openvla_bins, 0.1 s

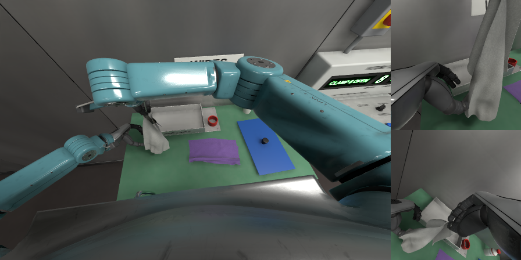R -171 -65 450, 0 52 85, -11 -85 52, 0, tips 16 39 123, 24 53 125, 6 52 125. L -245 37 602, 56 37 74, 12 85 -51, 45, tips 15 -17 124, 24 -76 125, 6 -77 125. Base. Head -7 58. Camera 667, 0 -53 -85

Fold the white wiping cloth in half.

128 128 128 128 128 128 0 128 128 128 128 128 128 128 128 128 128 128 128 128 128 128 118 128 128 128 128 128 128 128 128 128 128 128 128 128 128
